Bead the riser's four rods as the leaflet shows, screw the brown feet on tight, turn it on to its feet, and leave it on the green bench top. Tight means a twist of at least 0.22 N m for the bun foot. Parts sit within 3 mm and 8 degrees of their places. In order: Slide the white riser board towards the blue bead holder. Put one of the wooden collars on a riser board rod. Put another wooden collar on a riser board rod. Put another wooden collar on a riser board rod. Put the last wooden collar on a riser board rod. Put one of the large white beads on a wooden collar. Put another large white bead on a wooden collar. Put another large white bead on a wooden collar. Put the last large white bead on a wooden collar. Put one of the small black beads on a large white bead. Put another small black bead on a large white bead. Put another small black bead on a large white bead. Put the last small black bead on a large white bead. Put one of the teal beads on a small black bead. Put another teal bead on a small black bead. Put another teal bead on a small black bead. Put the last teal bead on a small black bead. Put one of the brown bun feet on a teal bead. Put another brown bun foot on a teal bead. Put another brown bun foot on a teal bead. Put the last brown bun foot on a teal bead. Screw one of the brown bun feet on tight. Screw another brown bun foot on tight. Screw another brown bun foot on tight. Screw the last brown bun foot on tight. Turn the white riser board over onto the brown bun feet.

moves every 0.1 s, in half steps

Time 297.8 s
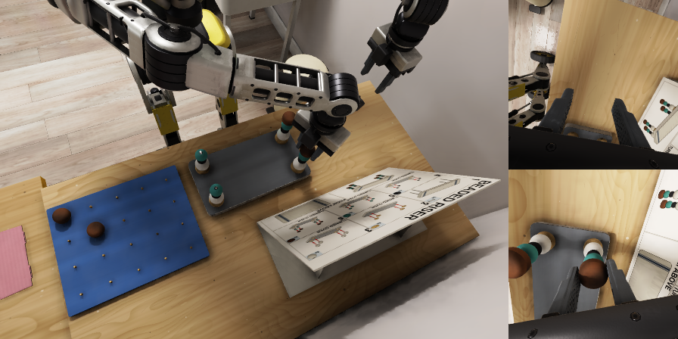C566 R545659332500600500568500426035e474596338 L586644377500600500547500412052e591601447

R500502500500598500500
R500502500500600500500
R500502500500602500500
R500502500500600500500e499486504
R500502500500600500500
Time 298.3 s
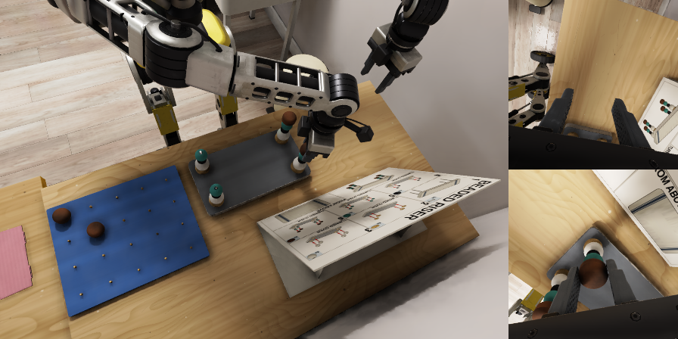C566 R545659332500600500480500402035e474594338 L586645377500600500547500412052e591602447

R500502500500600500500
R500502502500600500500
R500502502500600500500
R500502502500600500500
R500502502500600500500
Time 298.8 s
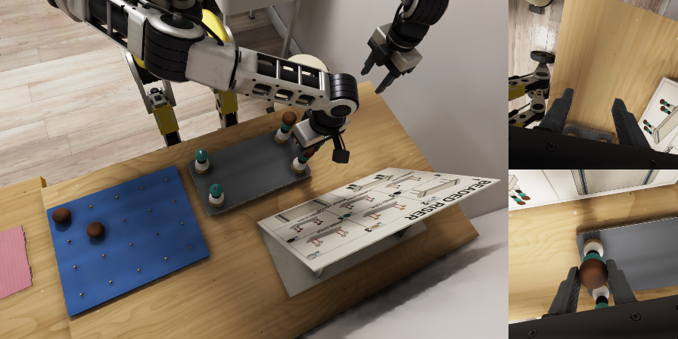C566 R545659332500600500408500460035e474592339 L586645376500600500547500412052e591602447

R500502502500600500500
R500502502500600500500
R500502502500600500500
R500502502500600500500
R500502502500600500500e502502500
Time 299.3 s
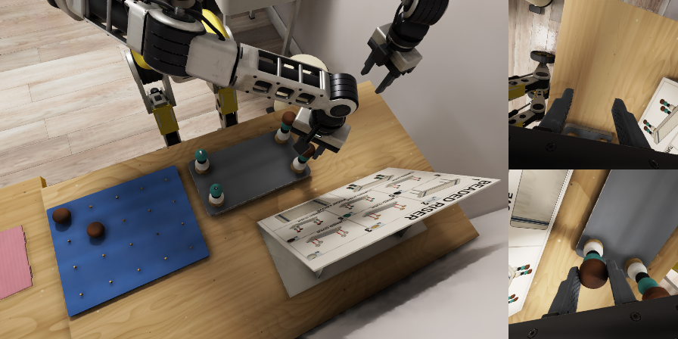C566 R545659332500600500414500552035e475590340 L586645376500600500547500412052e591602447

R500502502500600500500
R500502502500594500500
R500502500500582500500
R500502500500550500500
R502502500500518500500
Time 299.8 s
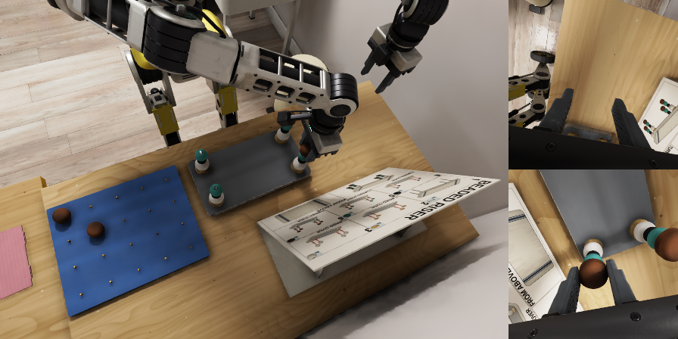C566 R545659332500600500474500597035e475590340 L586644377500600500547500412052e591602447

hold
hold
R500500500500500500500
hold
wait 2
R500500500500500500514
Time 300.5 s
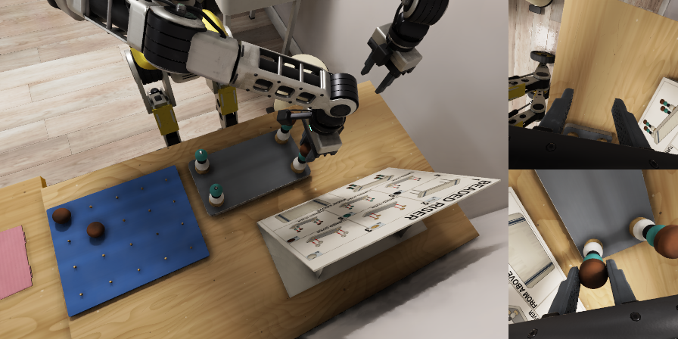C566 R545659332500600500476500597037e475590340 L586644376500600500547500412052e591602447

R500500502500498500500
hold
hold
R500492498500492500500
R498476498500474500500
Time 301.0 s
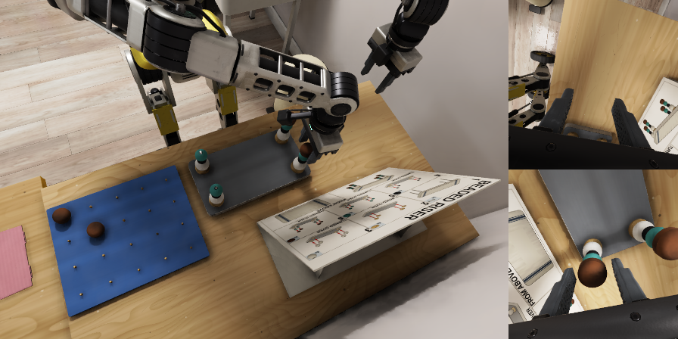C566 R545658332500600500470500595049e475589340 L586645376500600500547500412052e591602447

R487464495500454500500
R458466485500440500500
R430474471500432500500
R411482465500430500500
R403486464500430500500
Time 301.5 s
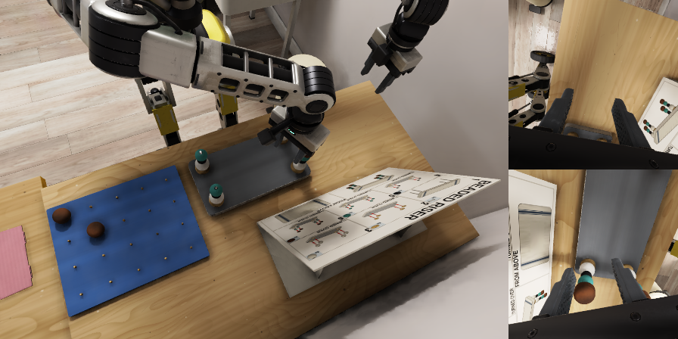C566 R529650325501600499421501562049e461580329 L586645376500600500547500412052e591602447

R400490461502430500500
R400494461502430502500
R400502461500430502500
R400510461500430500500
R400516461500432500500
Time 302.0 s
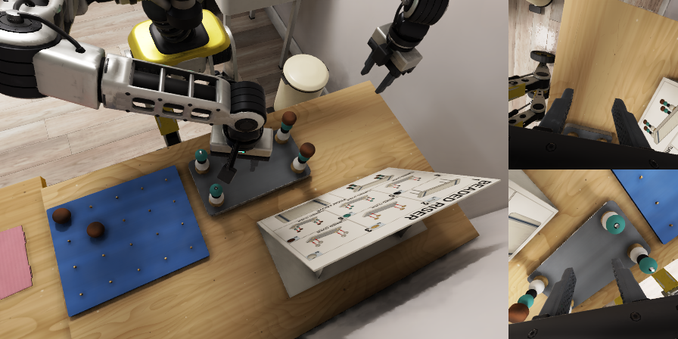C566 R501651315501600500400501499049e433578317 L586645377500600500547500412052e591602447

R401524463500432502500
R403528464500430502500
R406530462500428502500
R404530462500430502500e412518502
R403530464500430502500e412518508
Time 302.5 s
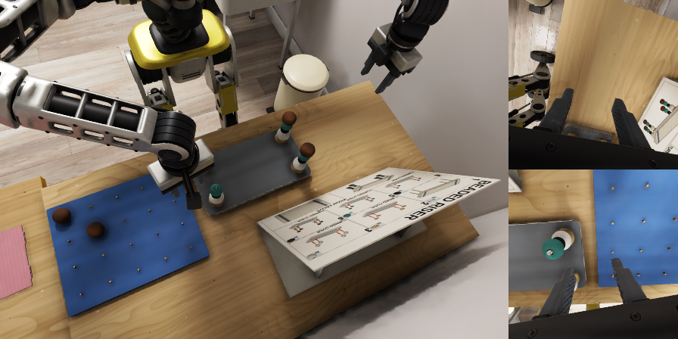C566 R474658304501600500422500438049e407584314 L586645376500600500547500412052e591602447

R403530464500430500500e416522513
R403530464502430500500
R406530462500430502500
R404530462500430502500
R403530464500428500500
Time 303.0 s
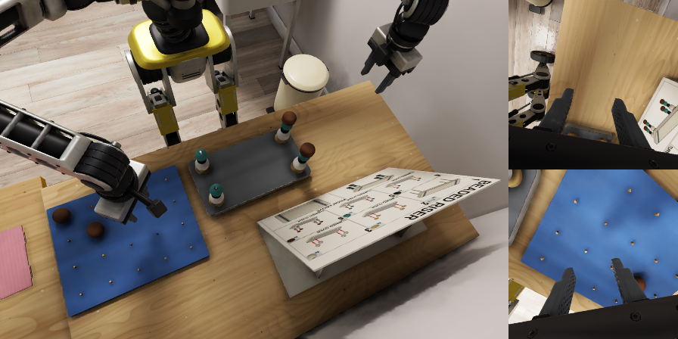C566 R447667294500600500477501403049e385591320 L586645376500600500547500412052e591602447

R403530464500428500500
R406530462500430500500
R413528466500434500500e457512528
R432520474498440502500
R457512483498454502500
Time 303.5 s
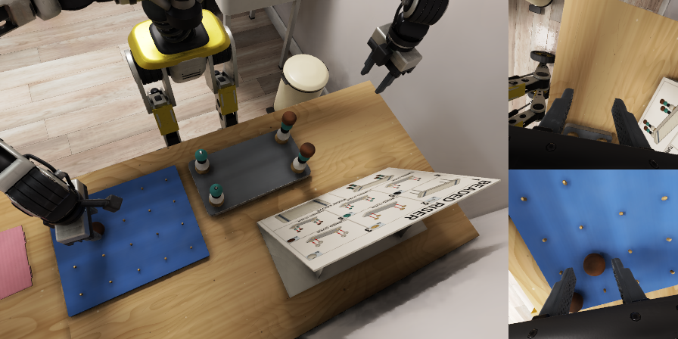C566 R425674286500600500537500407049e372596328 L586644377500600500547500412052e591602447

R481506492500478500500
R496502497500494500500
hold
hold
R500508500
